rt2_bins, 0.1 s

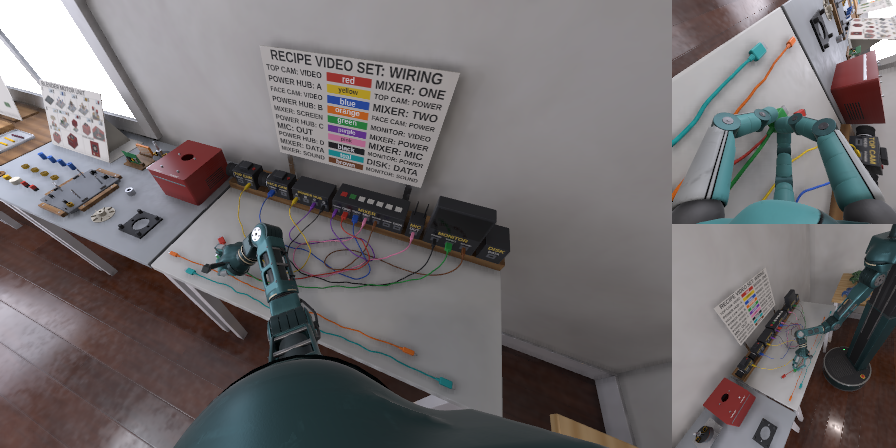R 638 193 51, 64 57 -52, 77 -48 42, 9, tips 0 -17 152, -3 -2 144, -16 9 151. Base. Head -18 50. Camera 105 -23 734, 61 -20 -76, -30 -95 0

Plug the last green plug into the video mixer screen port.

0 126 116 137 128 127 119 255 128 128 128 128 128 128 128 128 128 128 128 128 128 128
